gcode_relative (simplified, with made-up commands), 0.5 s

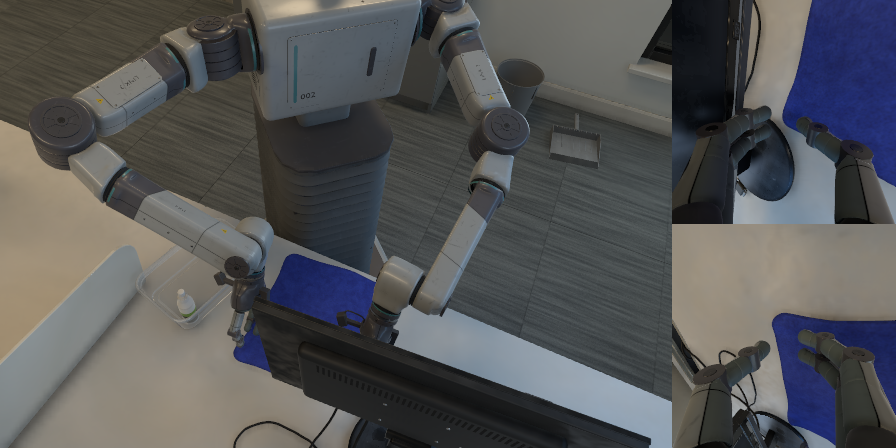R 500 -340 57, 35 -22 -91, -64 65 -41, 30, tips 0 -24 145, 12 23 146, -12 23 146. L 668 -153 68, 36 -45 -82, -72 42 -55, 27, tips 0 23 145, 12 -22 147, -12 -21 146. Camera 1004 -353 1080, -56 23 -79, 33 94 4

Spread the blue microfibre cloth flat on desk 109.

T1 G91 G1 X-22.5 Y-1.3 Z80.6 A0.0 B0.0 C0.0 S30.7
T2 G91 G1 X-13.6 Y61.5 Z70.1 A0.0 B-0.1 C0.5 S27.2
